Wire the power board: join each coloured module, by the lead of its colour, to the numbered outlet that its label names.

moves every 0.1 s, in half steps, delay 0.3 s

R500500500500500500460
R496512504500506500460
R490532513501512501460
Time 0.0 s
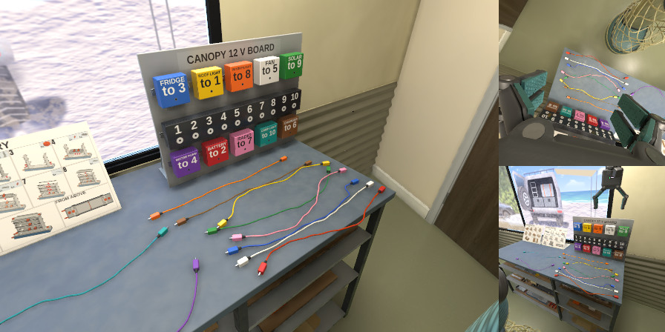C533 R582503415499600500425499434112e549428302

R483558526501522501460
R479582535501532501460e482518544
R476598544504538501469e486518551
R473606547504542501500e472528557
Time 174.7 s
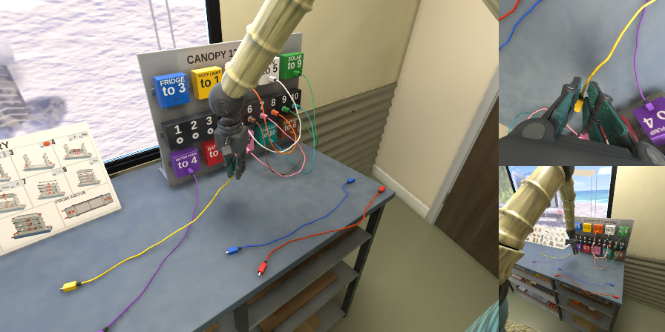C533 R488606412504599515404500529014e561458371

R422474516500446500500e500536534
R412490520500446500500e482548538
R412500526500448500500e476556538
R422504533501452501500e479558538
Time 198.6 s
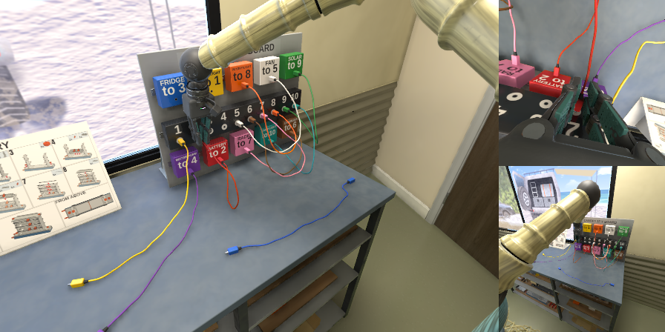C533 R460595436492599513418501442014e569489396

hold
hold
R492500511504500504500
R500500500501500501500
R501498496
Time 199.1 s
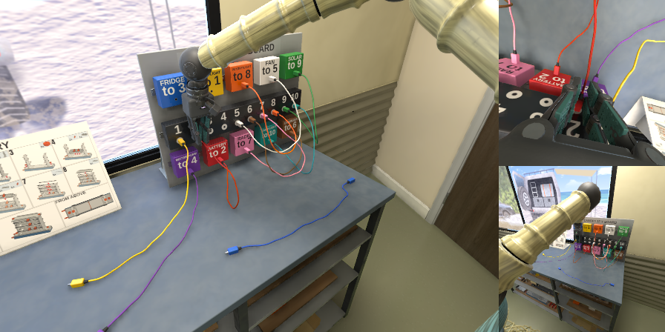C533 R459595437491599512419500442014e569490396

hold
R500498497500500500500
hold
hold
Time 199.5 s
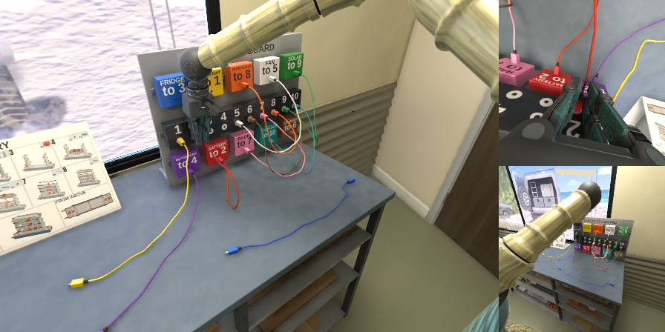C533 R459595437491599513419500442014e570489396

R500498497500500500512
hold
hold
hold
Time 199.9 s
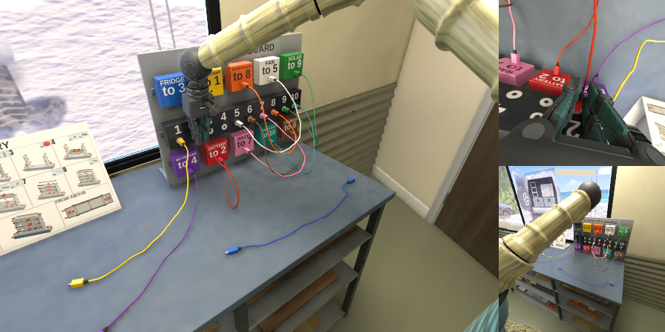C533 R459595437491599513419500442014e570489396

hold
hold
R506478489
R514456477
R531436455e545454486
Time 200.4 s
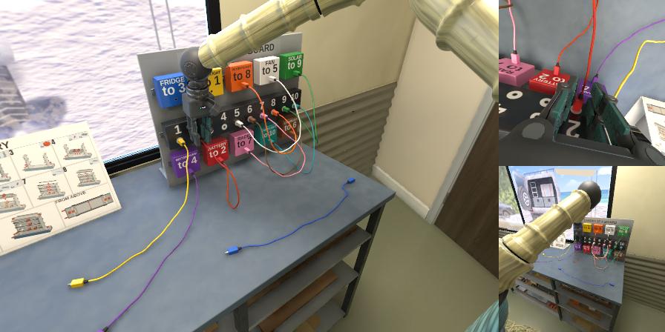C533 R460595437491599512419500442026e570489396

R545432435e564444481
R563436425500504500500e573438477
R580450425499510499500e582440474
R599472437499520499500e588448474
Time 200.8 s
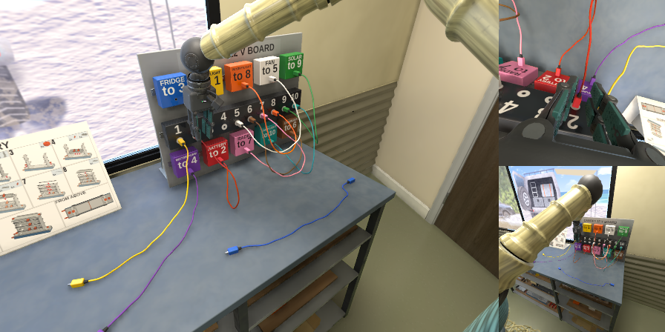C533 R464585430491599513419500442026e579479392

R613494457497528500500
R619518480497536500500
R620536498497542497500e573484485
R616548514497544497500e566494493
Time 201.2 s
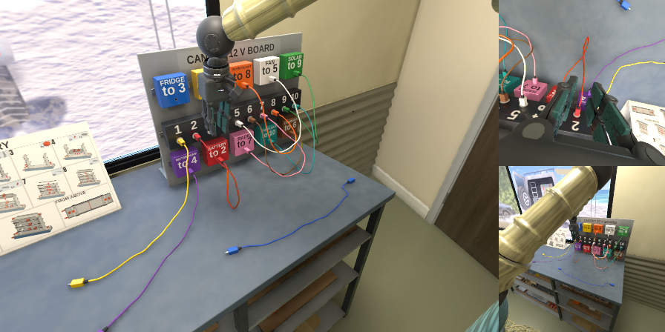C533 R483577416492599514413500451026e598467387

R613556522499544499500e558500495
R612558526499544499500e551502497
R612558526499546499500e548506497
R610556528500546497500e545506497
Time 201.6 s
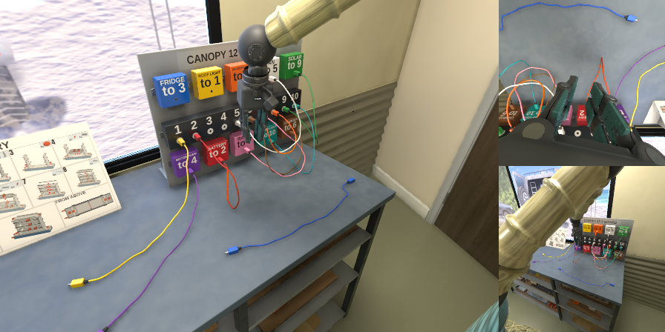C533 R508584417496599515402499479026e613465384

R609558526500544497500e542508497
R608558528501544499500e541510498
R609558526500544500500e540512500
R609556526499544499500e538514501
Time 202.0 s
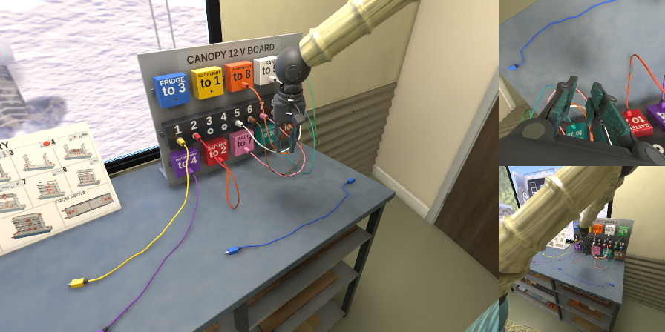C533 R532597423501599515401500513026e624467384

R609556526500544497500e535516501
R608558528501546499500e533518501
R606558526501544499500e530520504
R601558523500544497500e526522508
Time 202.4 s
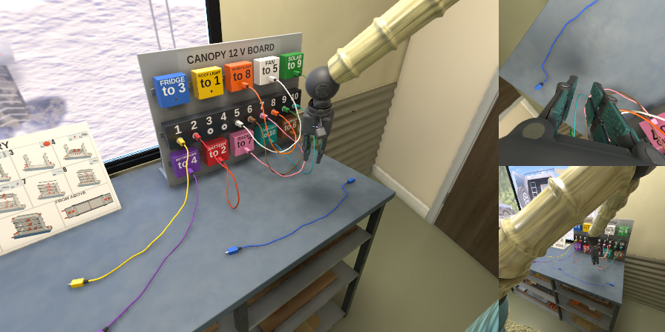C533 R556609429506599513410500545026e633470384

R589560521499542499500
R568560517500536500500
R545554511501528499500e493524518
R521532504501518499500
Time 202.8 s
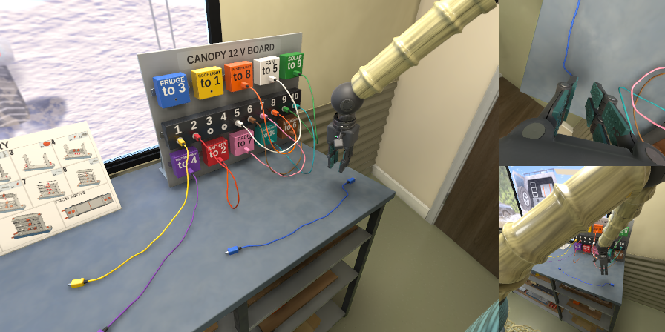C533 R578622434511599511430500572026e639476385

hold
hold
R499496499
hold
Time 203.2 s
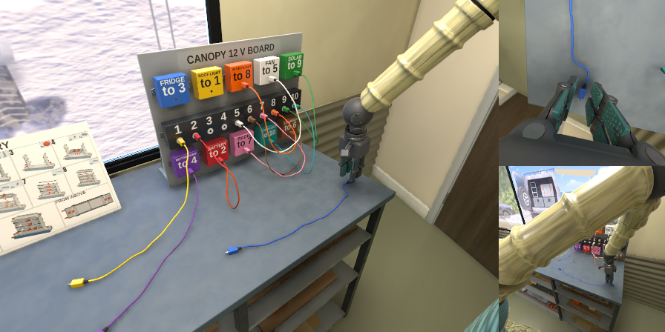C533 R587632436513599508444500583026e639479388

hold
R497516503
R494530506
R497534506
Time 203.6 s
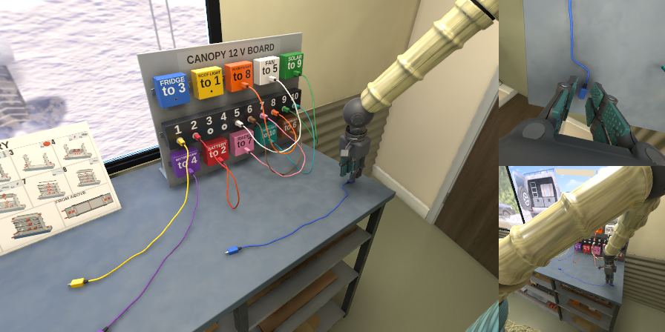C533 R587631436513599509444500583026e639479388

R500532503e490522516
R499528499500498500500e496520513
R499522499
R499512499
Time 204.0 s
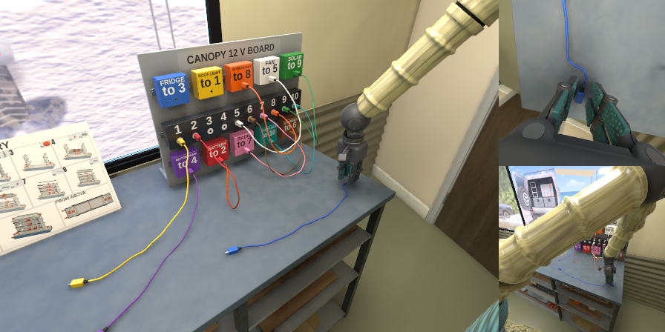C533 R586637438513599509444500583026e635483392

hold
R499504499500500500474
hold
hold
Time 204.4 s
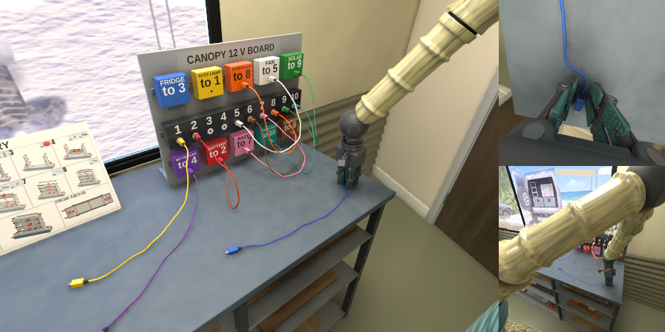C533 R586641438513599509443500582026e634485393

R500502500
hold
hold
hold
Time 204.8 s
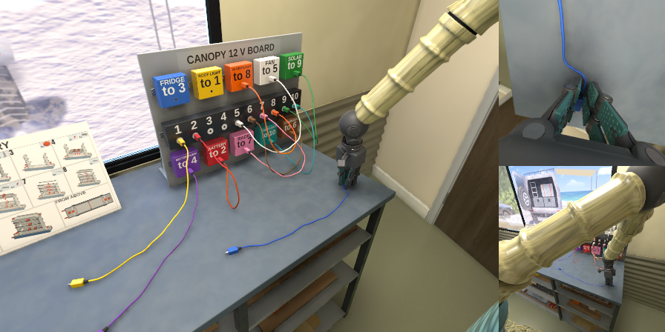C533 R586641437513599508443501582014e634485393

hold
R499478501
R497448500e520470477
R489414494500496500500e528454463
R477394486500492500500e528444455
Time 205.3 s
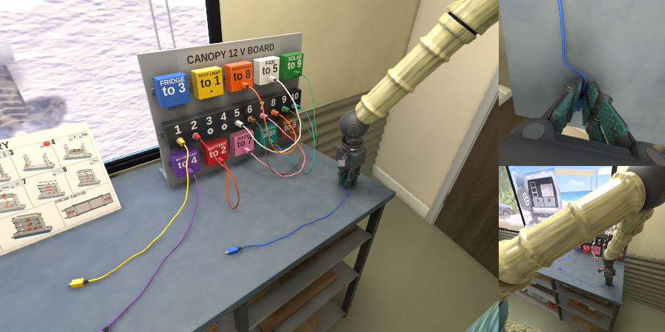C533 R586640438513599508443500582014e635484392

R457390478501484499500e517442455
R438396469499474499500e505448460
R419414459499466499500e490456470
R404428452500460500500e479466482
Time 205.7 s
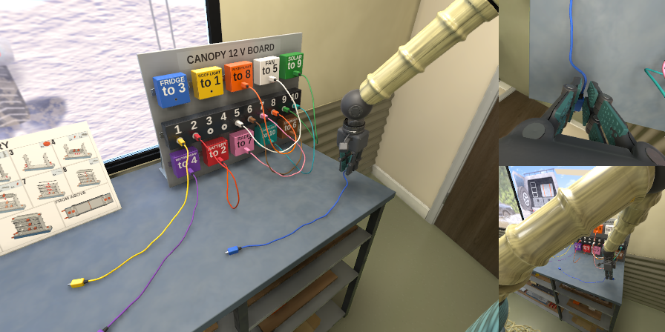C533 R581619435512599510438499578014e640473383

R394444451500456500500e465476493
R387452455500454500500e456484502
R381462464500454500500e449492509
R377466471499452501500e444498514
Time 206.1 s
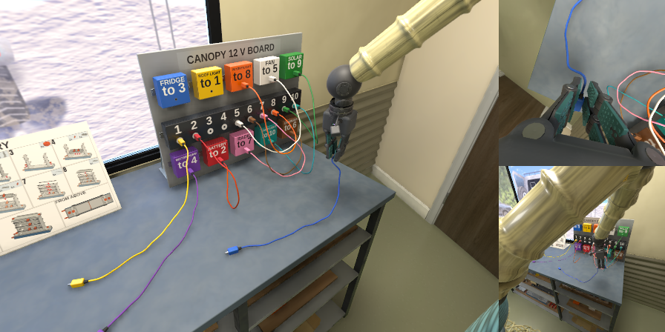C533 R562603426509599513418500558014e635465379

R375470478499452501500e439504519
R374472488499452501500e434508522
R373478498499454501500e429516526
R373482506501454501500e428522527
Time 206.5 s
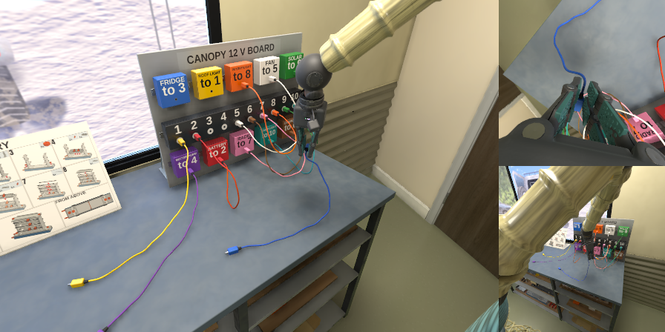C533 R536596420505599515403501526014e623463381

R376488515501454501500e429528529
R383492525500454503500e432536529
R390496537500454503500e437542530
R398502549501456501500e442550533
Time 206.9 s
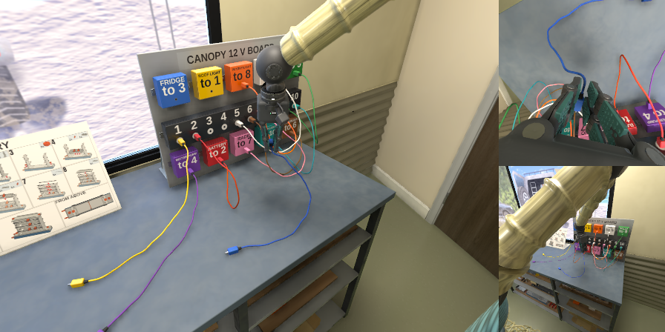C533 R509592421500599516400501492014e606467387

R411506558501458501500e446554534
R424512563501460501500e452556531
R440512561501466501500e461552526
R456512553501474501500e470544521
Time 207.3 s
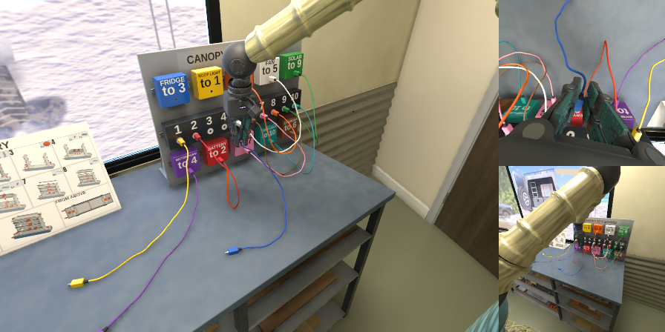C533 R487592430495599514408501460014e593477393

R475506531501486501500
R492502511
R499500501501498501500
hold
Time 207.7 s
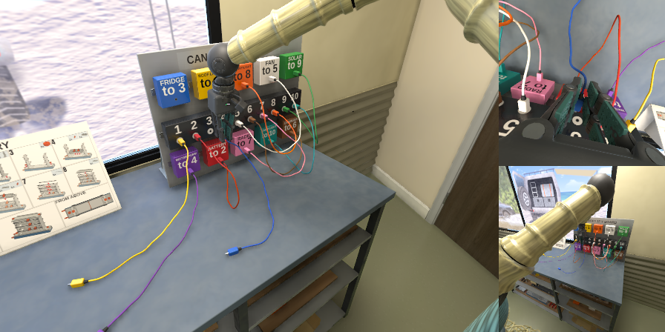C533 R477594441492599512418500443014e586486398

hold
hold
hold
R487502501
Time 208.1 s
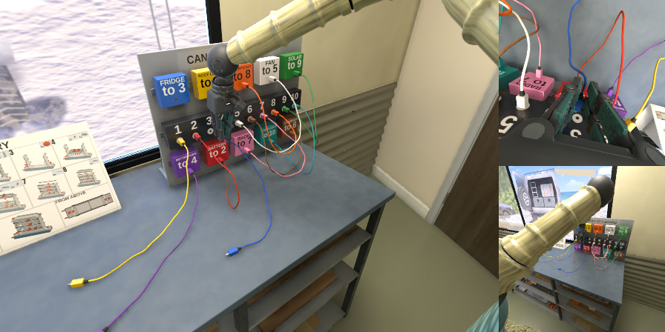C533 R477594441491599513418500442014e586486398

R476504507
R473506513
R480504514501500501500
R487500516503500503500
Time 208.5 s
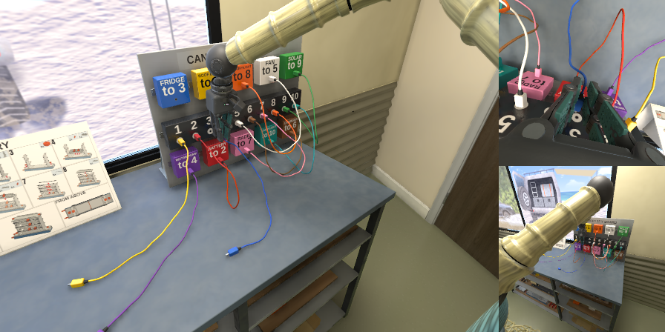C533 R475595442491599513418500442014e583487398

R489498514
R489500517504500501500
R485502521506502503500e493508501
R483502526
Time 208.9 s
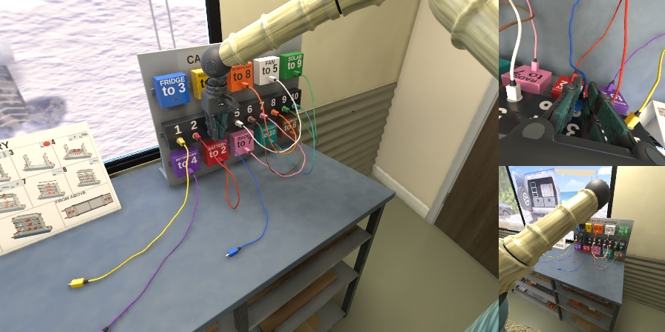C533 R472595444490599513419500442014e580489398

R483502528504500504500
R485502527
hold
hold
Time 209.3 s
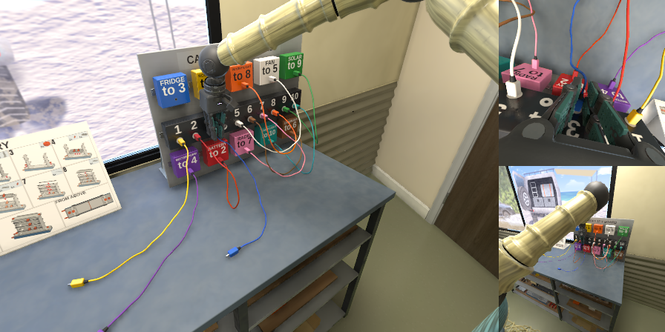C533 R471595445491599513419500442014e579491399

R493502510506500503500
R501500499501500501500
R501498496
hold
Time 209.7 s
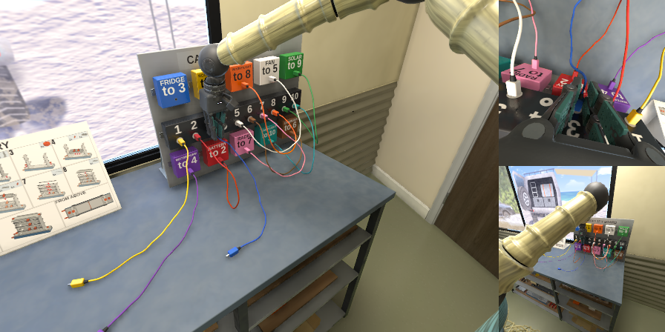C533 R471595445491599512419500442014e579491399

R499498496500500500500
hold
hold
R501498496500500500512
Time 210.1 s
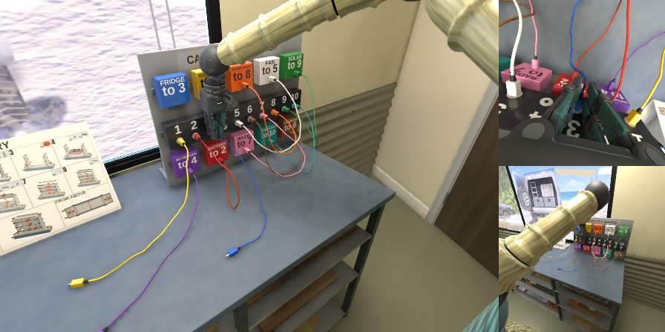C533 R471595445491599512419500442014e579490398

hold
hold
hold
hold
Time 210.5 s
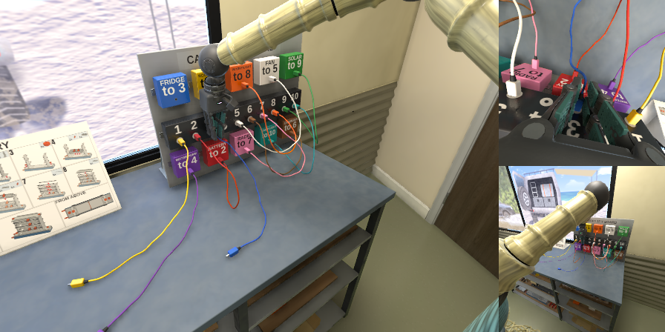C533 R471595445491599512419500442026e579490398

hold
R499500499
R500496497500498500500
R506478489500490500500
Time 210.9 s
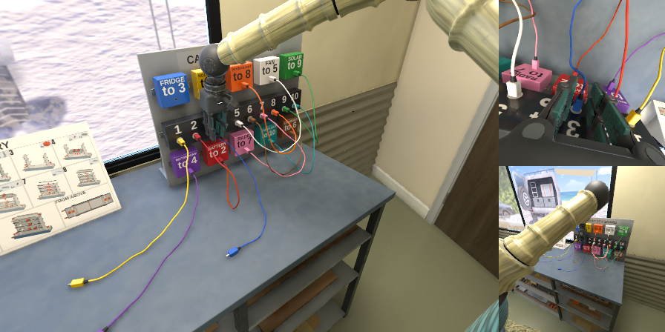C533 R471595445491599512419500442026e580490398

R515458476500478500500e541484498
R534450449500464500500e566478498
R548458423500454500500e583474495
R549486399500448500500e581484498
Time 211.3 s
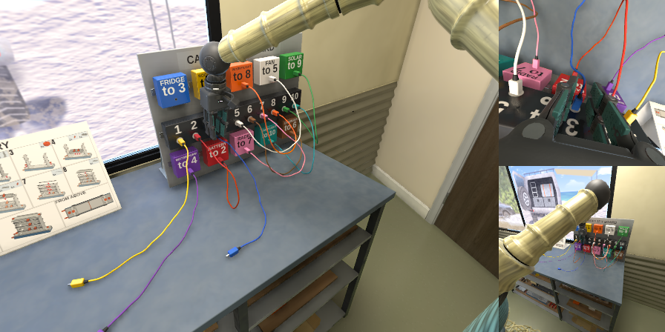C533 R472591443490599511424500435026e583488398

R540514385500444500500e569498501
R530534381500444500500e550508504
R525542381499444499500e534512505
R522550381499446499500e520516508
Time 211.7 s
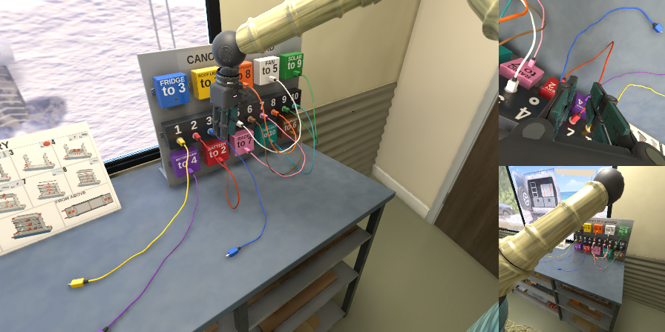C533 R482587423486599508453500412026e600484397

R519556381499446499500e507518510
R516560384499446499500e497522511
R514562390500446500500e486524511
R514570401500446500500e477530514
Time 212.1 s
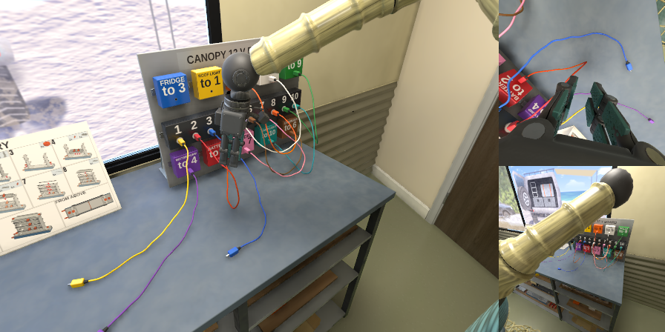C533 R488597398484599502492500400026e605487399

R511576415499446499500e473536519
R510584433499448499500e466546520
R507588450500452500500e463548520
R505582469500460500500e466548517
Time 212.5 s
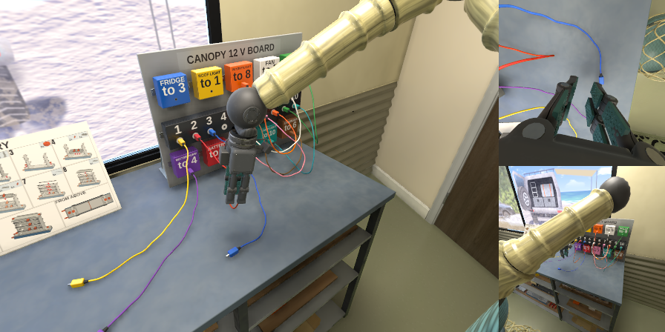C533 R491612376486599496532501405026e600492402

R503568483499468501500
R501540493499482501500
R500514497500494500500
hold
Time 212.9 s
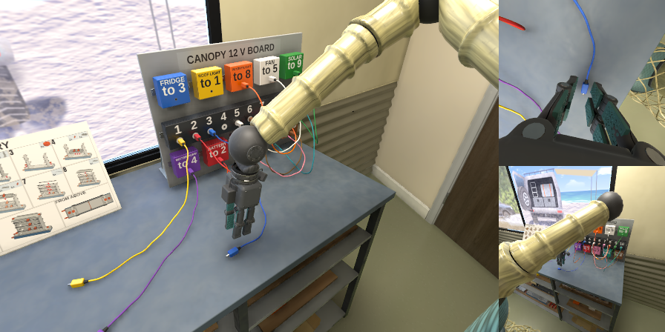C533 R492629369487599491559500419026e593502405

hold
hold
hold
R501516496
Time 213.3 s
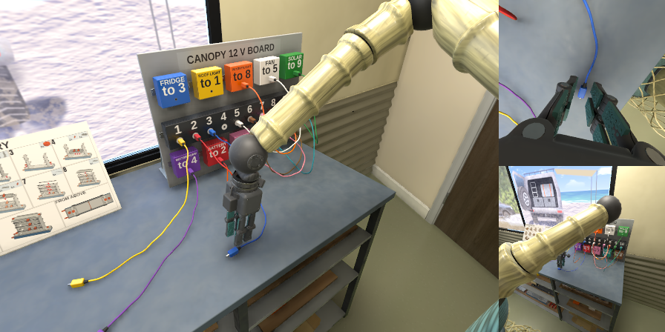C533 R492631368488599491561500421026e592503405

R504532490
R503538491
R501534496e489522506
R501530499
